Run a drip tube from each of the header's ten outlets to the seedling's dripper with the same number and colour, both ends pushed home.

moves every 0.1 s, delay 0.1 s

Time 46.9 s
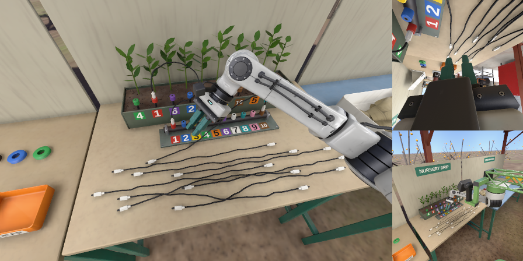C550 R492607328442578476558519421019e586577284 E488550

R470528495486510508500e481524492
R470528496486510508500e481523492
R472526496487510508500
R477521497489508506500
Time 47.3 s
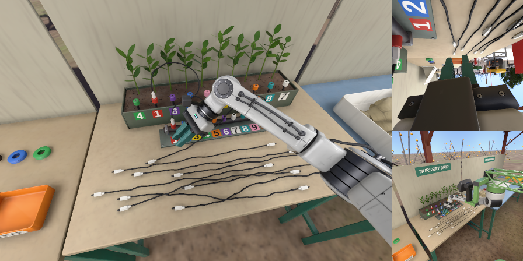C550 R479618327430564470544507411019e578586281 E488550

R484515498493506504500
R491508499496504502500
R497503499
hold
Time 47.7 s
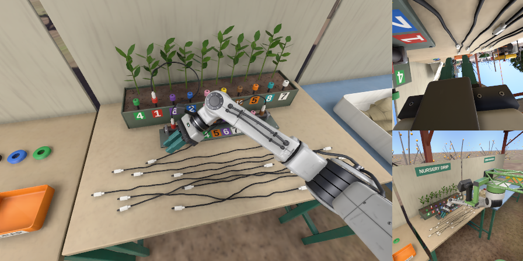C550 R473624326424558470537500407019e574590279 E488550

R500500500
hold
R499500500
R493502497500500501500
R486505494
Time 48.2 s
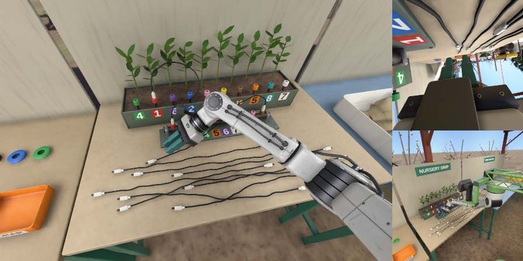C550 R471625325424557470537500407019e574590279 E488550

R478509491500501500500
R474511490
R473512489e485504500
R476512491e487503500
